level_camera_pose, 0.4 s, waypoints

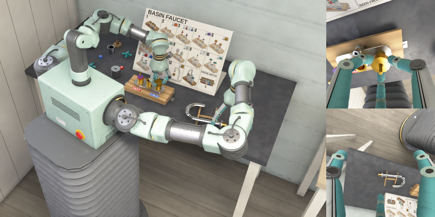R 310 1098 1059, 0 100 0, -80 0 60, 142, tips 0 -82 147, 71 41 147, -71 41 147. L 20 1273 1468, 0 100 -1, 99 0 -17, 35, tips 0 25 145, 22 -13 146, -23 -12 146. Base. Camera 2205, 2 71 71, 100 -3 0
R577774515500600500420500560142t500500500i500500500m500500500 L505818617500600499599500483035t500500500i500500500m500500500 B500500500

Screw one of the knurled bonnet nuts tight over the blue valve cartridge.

L505818617500600500549500413020t500487495i482511491m521508490
